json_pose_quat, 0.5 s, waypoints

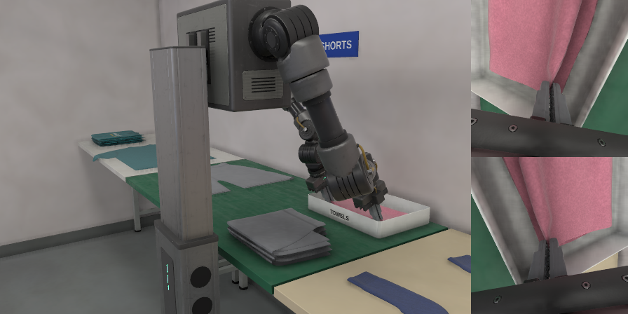R 519 -115 46, 42 1 -91, 91 4 42, 4. L 509 121 47, 42 2 -91, -91 -4 -42, 4. Base. Camera -528 -1123 566, 45 87 -21, 88 -46 -3
{"right": {"position": [0.519, -0.115, 0.046], "rotation": [0.151, 0.674, 0.707, 0.154], "gripper": 0.004}, "left": {"position": [0.509, 0.121, 0.047], "rotation": [0.155, -0.706, 0.675, -0.149], "gripper": 0.004}, "base": [0.000, 0.000, 0.000]}

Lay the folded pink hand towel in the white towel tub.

{"right": {"position": [0.511, -0.114, 0.039], "rotation": [0.150, 0.674, 0.707, 0.154], "gripper": 0.000}, "left": {"position": [0.501, 0.121, 0.039], "rotation": [0.154, -0.706, 0.675, -0.148], "gripper": 0.000}}
